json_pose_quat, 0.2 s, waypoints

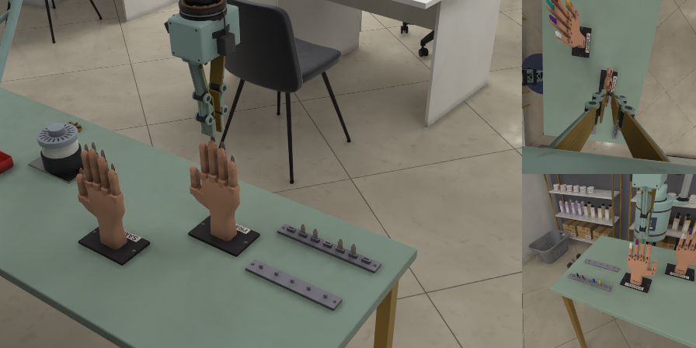R 805 110 1131, 0 0 -100, 100 0 0, 13. Camera -165 -738 1869, 66 50 -56, 58 -81 -3
{"arm": {"position": [0.805, 0.110, 1.131], "rotation": [0.000, -0.708, -0.706, 0.000], "gripper": 0.013}}

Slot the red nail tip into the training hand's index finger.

{"arm": {"position": [0.813, 0.086, 1.154], "rotation": [0.001, -0.708, -0.706, 0.000]}}
